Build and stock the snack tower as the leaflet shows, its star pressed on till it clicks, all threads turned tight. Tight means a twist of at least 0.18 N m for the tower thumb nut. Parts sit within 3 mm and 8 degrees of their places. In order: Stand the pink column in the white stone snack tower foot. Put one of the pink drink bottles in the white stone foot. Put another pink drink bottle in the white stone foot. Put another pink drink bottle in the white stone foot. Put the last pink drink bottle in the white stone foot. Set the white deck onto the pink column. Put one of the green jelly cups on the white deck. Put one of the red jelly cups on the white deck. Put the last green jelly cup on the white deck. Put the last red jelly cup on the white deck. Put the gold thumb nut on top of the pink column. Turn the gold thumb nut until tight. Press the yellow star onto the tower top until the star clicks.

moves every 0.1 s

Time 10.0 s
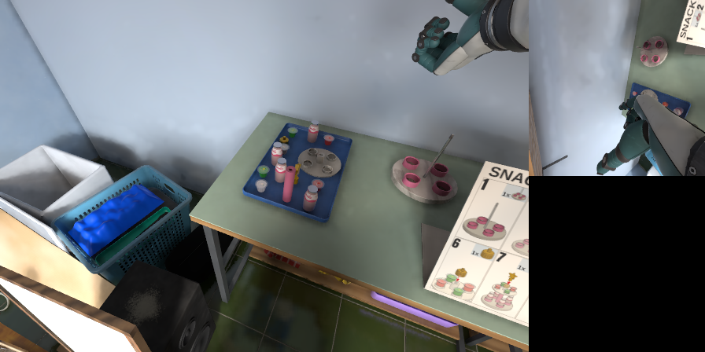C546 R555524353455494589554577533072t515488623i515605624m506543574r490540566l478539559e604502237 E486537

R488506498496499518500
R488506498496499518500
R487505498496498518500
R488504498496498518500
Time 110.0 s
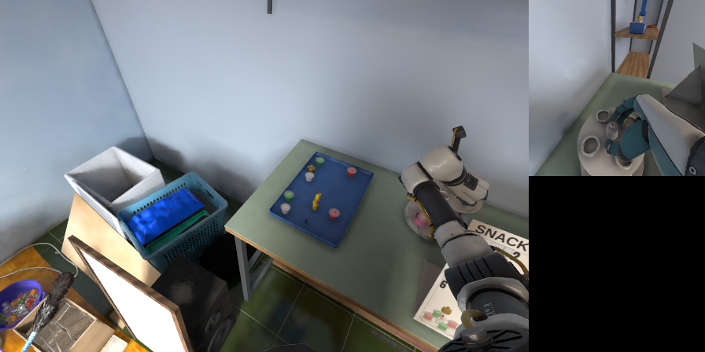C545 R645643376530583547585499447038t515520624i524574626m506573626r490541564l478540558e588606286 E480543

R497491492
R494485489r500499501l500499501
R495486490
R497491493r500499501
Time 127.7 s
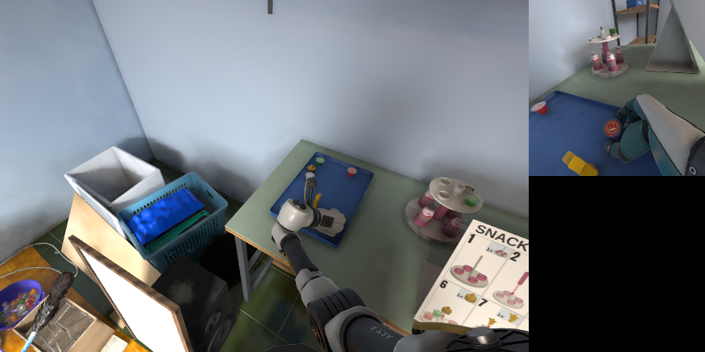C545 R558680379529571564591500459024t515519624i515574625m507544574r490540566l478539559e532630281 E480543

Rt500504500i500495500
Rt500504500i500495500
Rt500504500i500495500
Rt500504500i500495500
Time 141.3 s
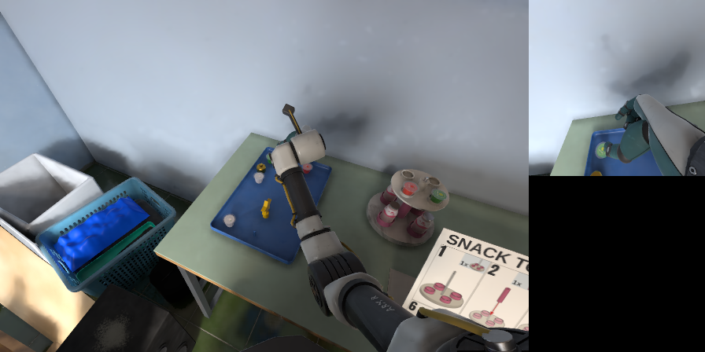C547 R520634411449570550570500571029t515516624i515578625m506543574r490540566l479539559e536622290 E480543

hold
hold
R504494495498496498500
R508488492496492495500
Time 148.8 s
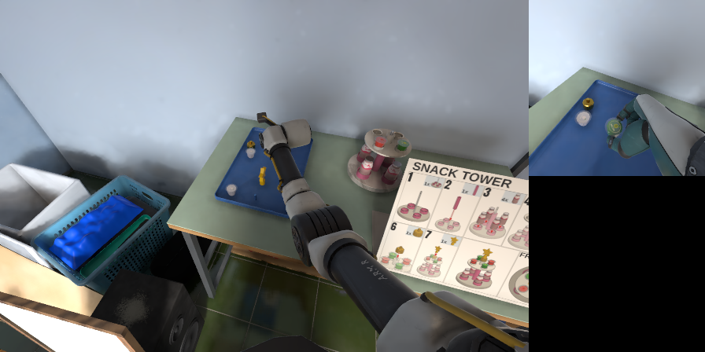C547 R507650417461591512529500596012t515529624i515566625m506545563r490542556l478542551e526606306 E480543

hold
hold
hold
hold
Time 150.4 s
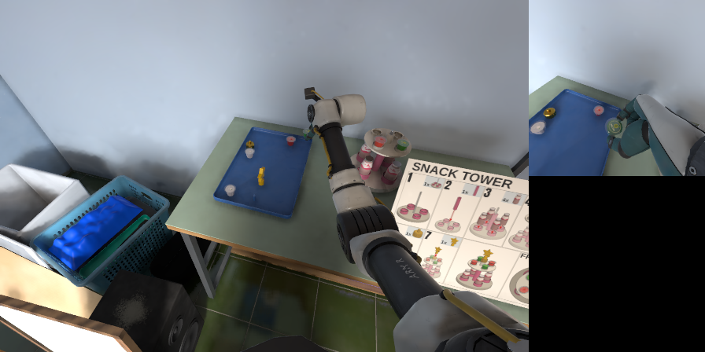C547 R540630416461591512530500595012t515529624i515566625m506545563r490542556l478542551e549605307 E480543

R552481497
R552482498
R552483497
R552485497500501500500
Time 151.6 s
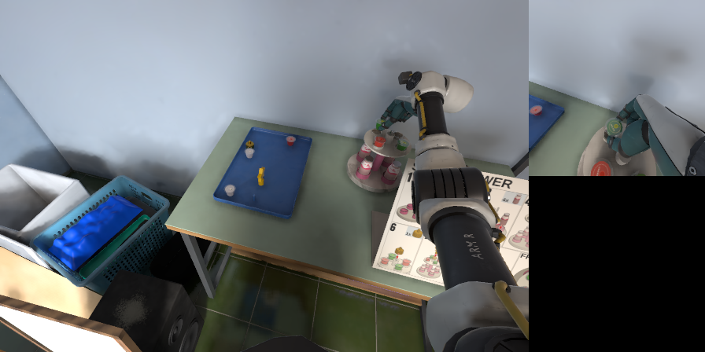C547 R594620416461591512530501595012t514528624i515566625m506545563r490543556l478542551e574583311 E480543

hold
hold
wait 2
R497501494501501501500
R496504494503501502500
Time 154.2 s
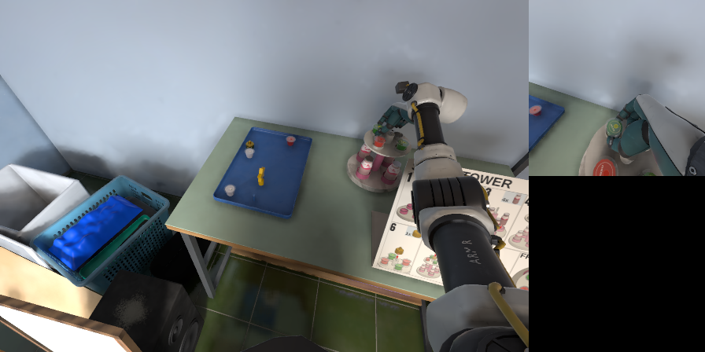C547 R593625416459590515531498595013t515528624i515566625m506545563r490543556l478542551e574587309 E480543

Rt500496500i500504500
Rt500490500i500511500m500500502r500499502l500499501
Rt500490500i500513500m500500506r500497503l501498505
Ri500508500m500498507r500498506l500499503
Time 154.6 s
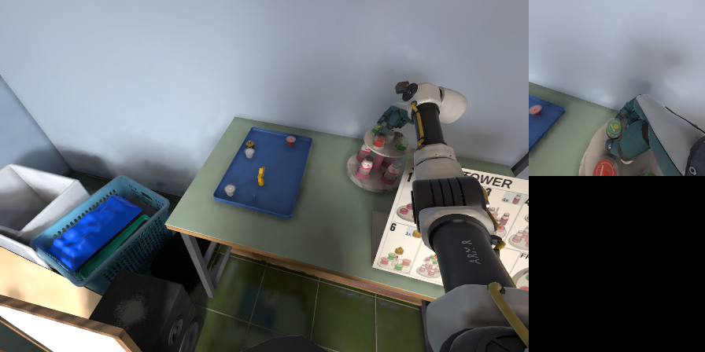C547 R593626416459590515531498595026t514519624i515576625m506544565r490541557l478541552e574587309 E480543

Ri500502500m500499507r500499504l501498506
Rt501499500m500500505r500500503
Rm500501504r500500502
Rr500500502l500500502
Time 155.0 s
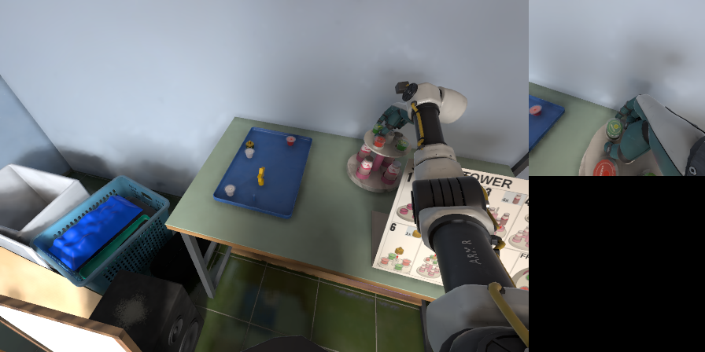C547 R593626416459590515531498595030t515516624i515578625m506544573r490540562l479539558e574587309 E480543

Rr500500502
Rr500500502
Rr500500502
Rr500500502
hold
R498490493
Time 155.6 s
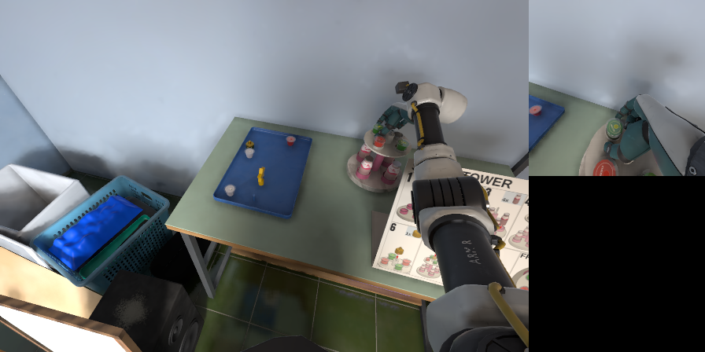C547 R593625416459590515531498595030t515516624i515578625m506544574r490540566l478539559e574587309 E480543

R498477493
R502469489
R506470481501500500500
R512478471
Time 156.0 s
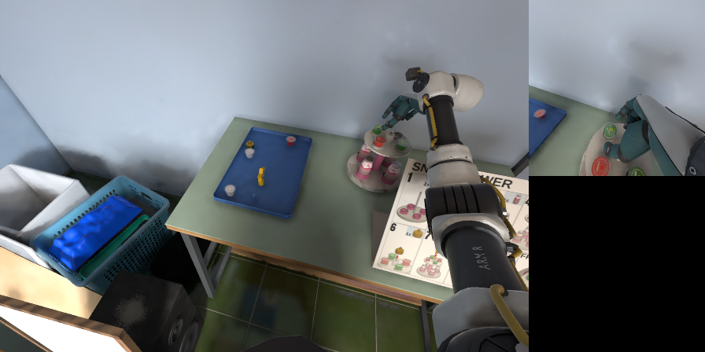C547 R595614412459590516531497595030t515516624i515578625m506544574r490540566l478539559e580588305 E480543

R518486462
R520490459
R517489463
R512488471
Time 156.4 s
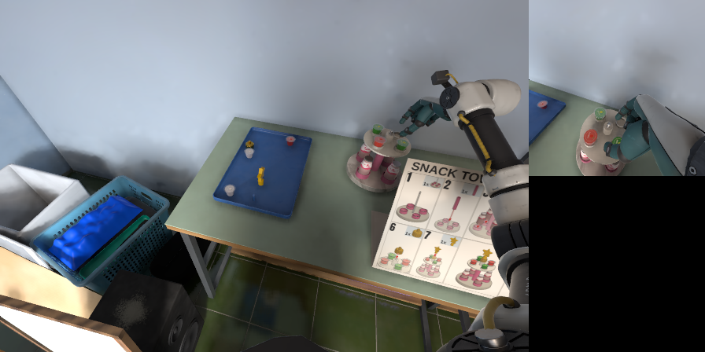C547 R601610398459590516531497595030t515516624i515578625m506544574r490540566l478539559e600586288 E480543

R506491483
hold
hold
hold
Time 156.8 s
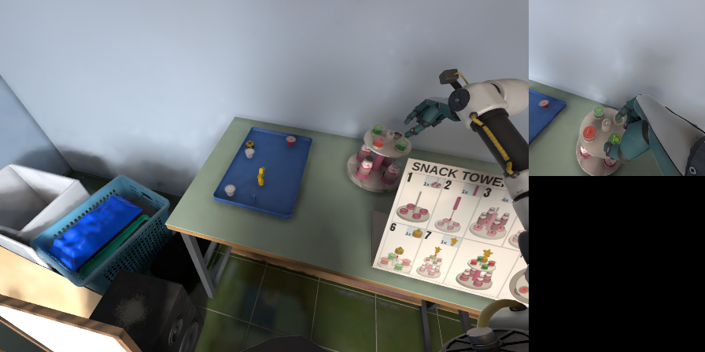C547 R603609396459590516531498595030t515516624i515578625m506544574r490540566l478539559e605581284 E480543

hold
hold
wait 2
B501500499
B507497497
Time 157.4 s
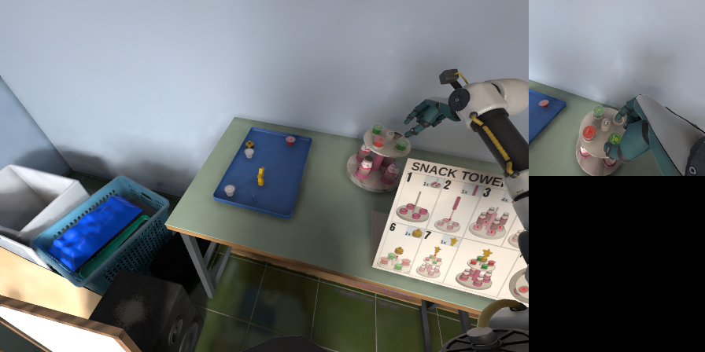C547 R603608396459590516531498595030t515516624i515578625m506544574r490540566l478539559e605581284 E480543

B516492492
B525488487
B533485483
B540482480
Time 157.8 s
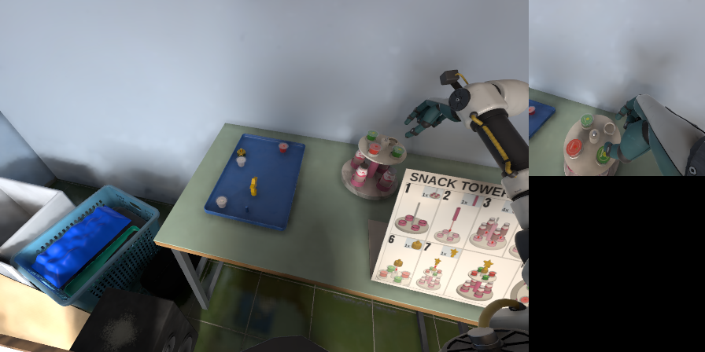C547 R604608397459590516531498595030t515516624i515578625m506544574r490540566l478539559e607581283 E480543

R504500496 B543480478
B543479478
B541480479
B538482481
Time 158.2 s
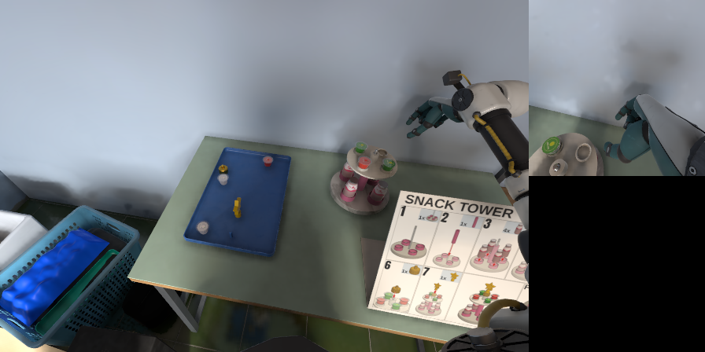C547 R605609396459590515531498595030t515516624i515578625m506544574r490540566l478539559e606581282 E480543

B532485484
B523490488
R500497492 B513494493
hold
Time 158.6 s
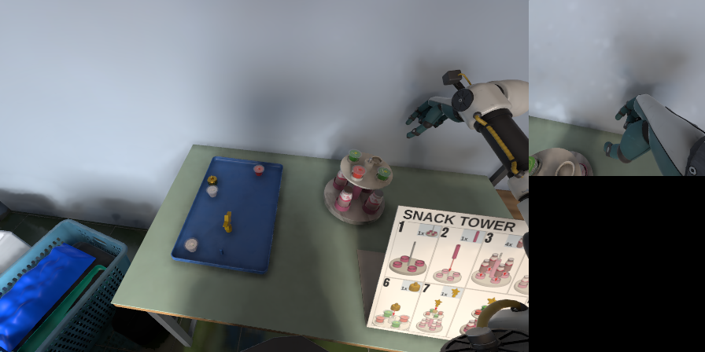C548 R605609395459590515531498595030t515516624i515578625m506544574r490540566l478539559e608580282 E480543

R502497492
R501498493
hold
hold
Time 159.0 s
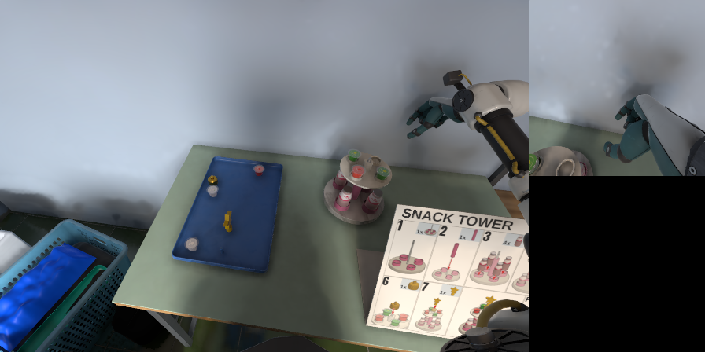C547 R605608396459590515531498595030t515516624i515578625m506544574r490540566l478539559e608580283 E480543

hold
hold
R500498495
hold
R500499496
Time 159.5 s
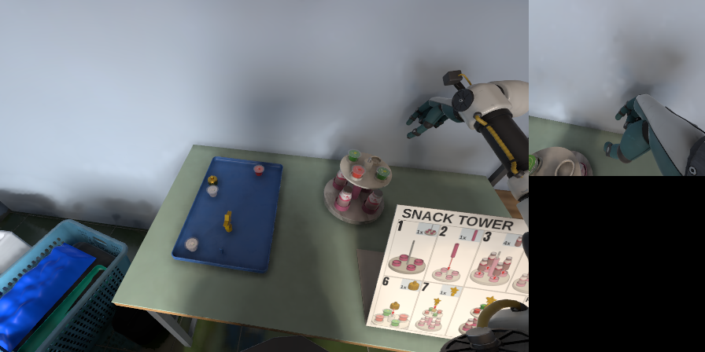C547 R605609396459590515531498595030t515516624i515578625m506544574r490540566l478539559e608580283 E480543

R499499495
R491497494500498499500
R481496494500495498500
R467497492500493498500
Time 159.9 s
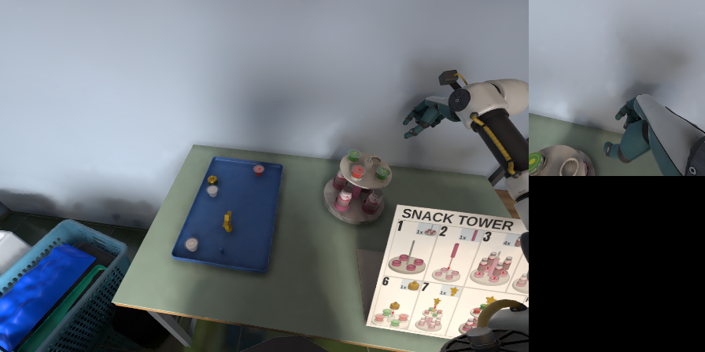C547 R601608396460590514527498596030t515516624i515578625m506544574r490540566l478539559e607581283 E480543

R455498488499492498500
R450499483499493498500
R449499480500495499500
R452498477501498501500
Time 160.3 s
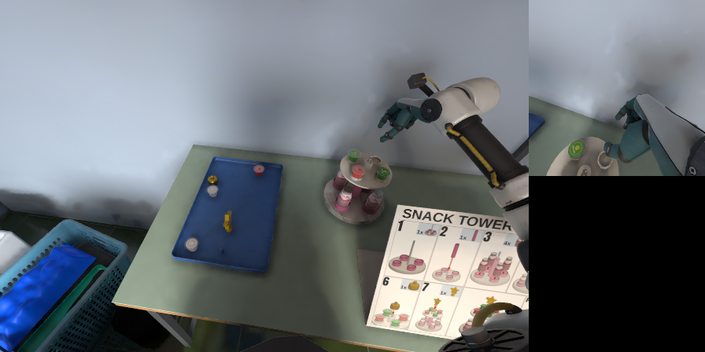C547 R581608390461592509518498598030t515516624i515578625m506544574r490540566l478539559e608583281 E480543

R453498474
R453498472500501503500
R454498470500503505500
R456499468501504506500
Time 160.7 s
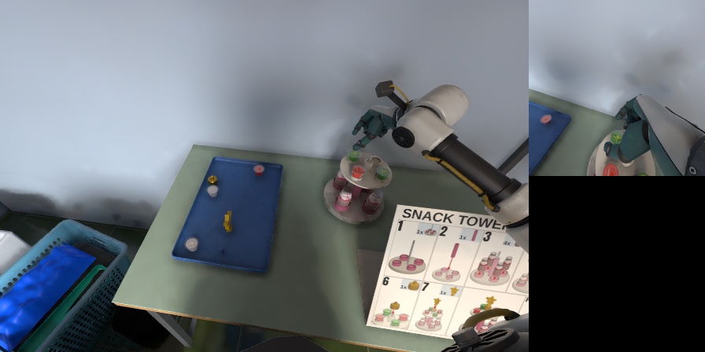C547 R560608381457590510519498598030t515516624i515578625m506544574r490540566l478539559e611583277 E480543

R457500466501505507500
R458502465502506508500
R458505466502507509500
R461508469503508510500
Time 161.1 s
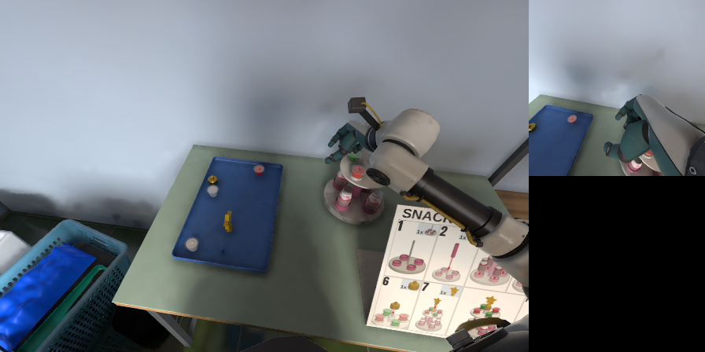C547 R541609368449584517528498596030t515516624i515578625m506544574r490540566l478539559e607594273 E480543

R465510472503508510500
R469513477503507509500
R472518484502507508500
R474523491502507507500
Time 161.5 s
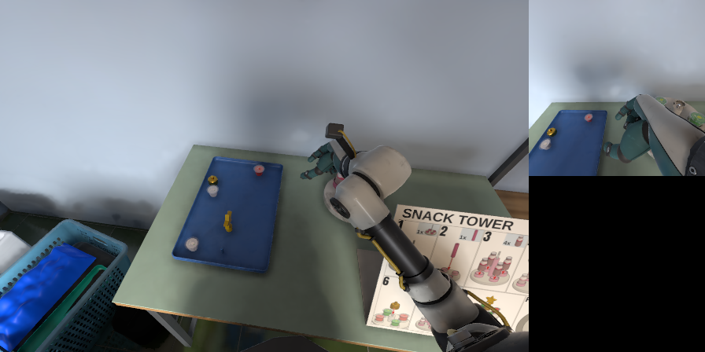C547 R528615360441576526539499592030t515516624i515578625m506544574r490540566l478539559e582624264 E480543

R475528499502506505500
R476534512502505503500
R477536524501504502500
R480535533499504499500
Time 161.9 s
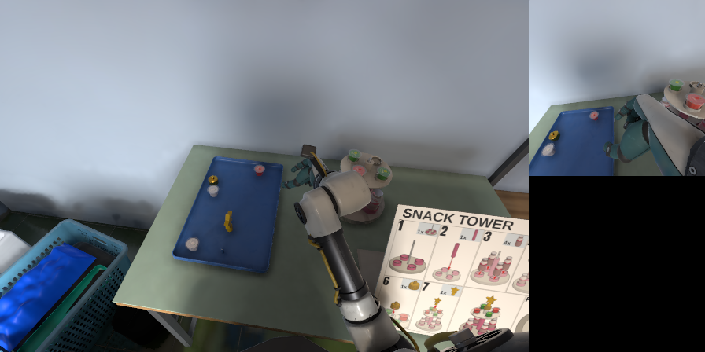C547 R518628365439572533546499589030t515516624i515578625m506544574r490540566l478539559e554636258 E480543

R483532539498503497500
R484528543497502496500
R485525544497502495500
R485522544497502494500
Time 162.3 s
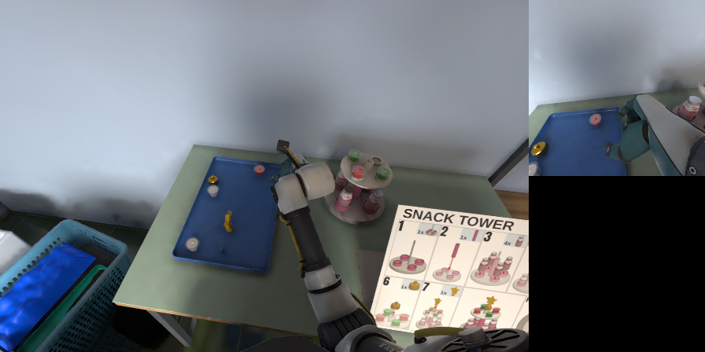C547 R511641382444577531549501587030t515516624i515578625m506544574r490540566l478539559e539633269 E480543

R485520541497501494500
R487517532498501495500
R490513521499502496500
R496505509
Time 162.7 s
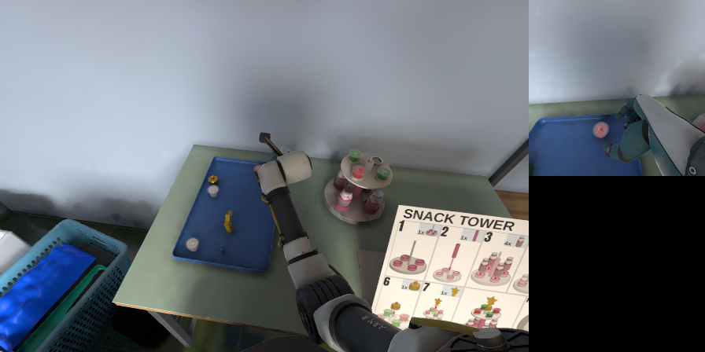C547 R505650396450582528550500587030t515516624i515578625m506544574r490540566l478539559e530627281 E480543

hold
R502499498500500500500
R501499498
hold
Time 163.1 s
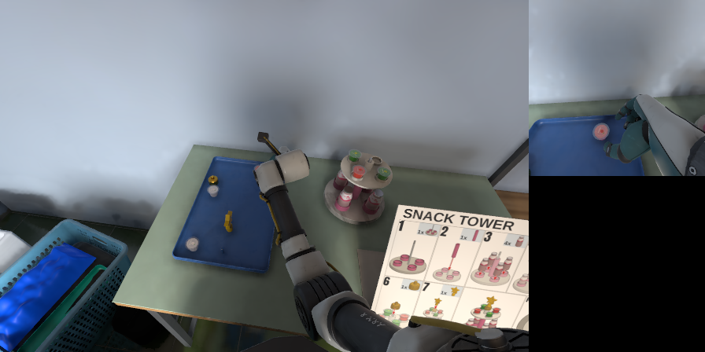C547 R505650397450582529550500587030t515516624i515578625m506544574r490540566l478539559e530627282 E480543

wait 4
R500498499
hold
R500498499
hold
hold
R495505501
R490511504
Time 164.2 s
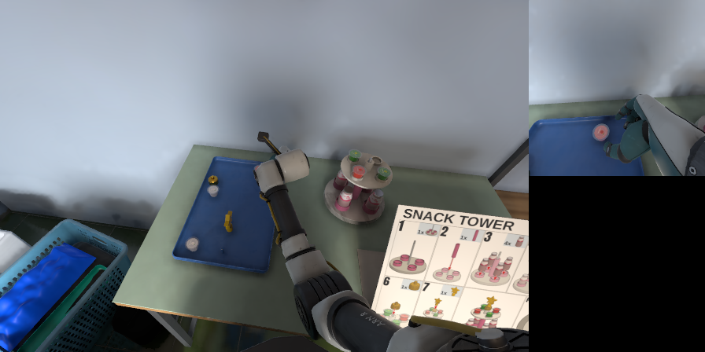C547 R504651397450582529550500587030t515516624i515578625m506544574r490540566l478539559e530626282 E480543

R487516506
R487517506
R490516504
R492511502
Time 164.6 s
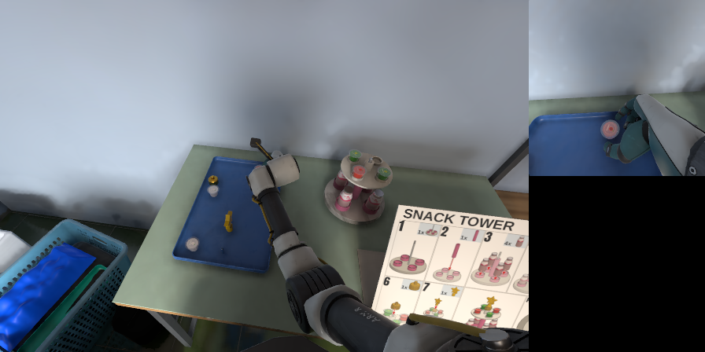C547 R500658400450582528550500587030t515516624i515578625m506544574r490540566l478539559e526624284 E480543

R495505500
R498501499
hold
hold
Rt500505500i500495500
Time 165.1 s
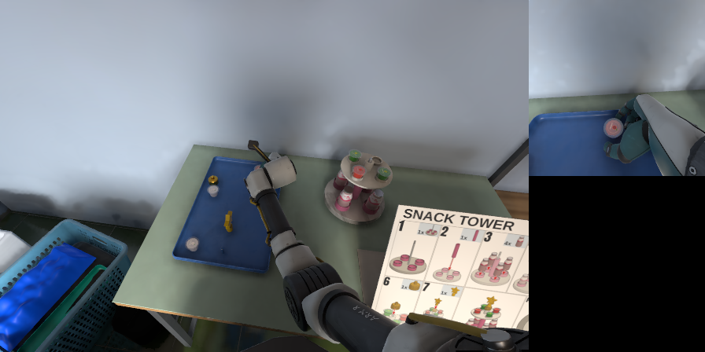C547 R498660401450582529550500587030t515516624i515577625m506544574r490540566l478539559e525624285 E480543

hold
Rt500505500i500495500
Rt500504500i500495500
Rt500504500i500495500
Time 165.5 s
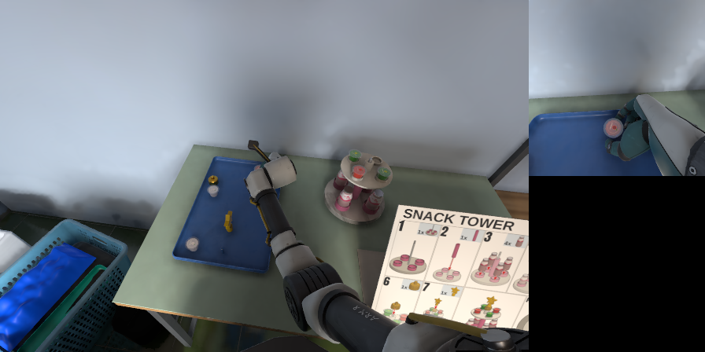C547 R498660401450582529550500587021t515522624i515571625m506544574r490540566l478539559e525624285 E480543

Rt500504500i500495500
Rt500504500i500495500
Rt500504500i500495500
Rt499504500i500495500
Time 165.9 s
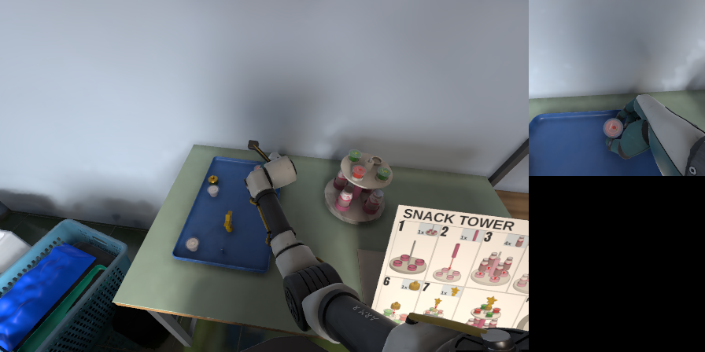C547 R498660401450582529550500587015t515526625i515566626m506544574r490540566l478539559e525624285 E480543

Rt500501500i500498500
Rt500505498i501494498m500500499r500500499l501500499
Rt501510498i501490497m500500497r500500497l501500497
R500497498t501510497
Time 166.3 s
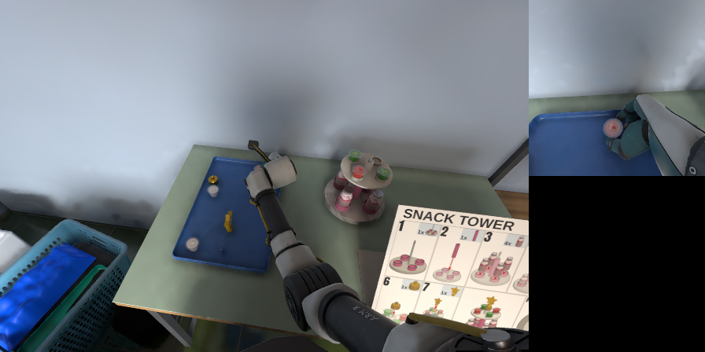C547 R498660401450582529550500587013t515526624i515565625m507544572r490540564l479539557e525624285 E480543

R502487495t501511498i501490498m500500497r500500497
R505476489500499500500m500500497r500500497l501501498
R511469477500497500500i502490497m500500497l501501498
R516467467500496500500i502489497m500500497r500500497l500500498
